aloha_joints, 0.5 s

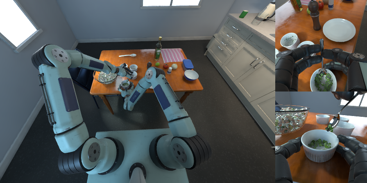R joints -13 85 13 106 48 -108 93, 677 91 782, 97 14 -21, 14 -99 0, 85, tips 0 -57 176, 15 51 178, -15 49 178. L joints 5 48 8 99 54 22 -37, 718 28 896, 38 -64 -67, -87 -48 -3, 0, tips 0 13 158, 15 -8 160, -15 -8 160. Torso joints 500. Camera 42 -3 1575, 56 -3 -82, -5 -100 0
[0.083, 0.837, 0.138, 1.719, 0.934, 0.389, -0.640, 0.00, 0.000, 0.013, 0.158, 0.015, -0.008, 0.160, -0.015, -0.008, 0.160, -0.228, 1.476, 0.224, 1.848, 0.834, -1.876, 1.631, 0.56, 0.000, -0.057, 0.176, 0.015, 0.051, 0.178, -0.015, 0.049, 0.178, 0.500]

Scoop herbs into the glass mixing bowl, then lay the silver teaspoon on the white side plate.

[0.130, 0.864, 0.147, 1.686, 0.841, 0.519, -0.702, 0.00, 0.000, 0.010, 0.157, 0.015, -0.005, 0.158, -0.015, -0.007, 0.159, -0.228, 1.477, 0.224, 1.846, 0.834, -1.875, 1.629, 0.46, 0.000, -0.047, 0.176, 0.015, 0.044, 0.177, -0.015, 0.042, 0.177, 0.500]
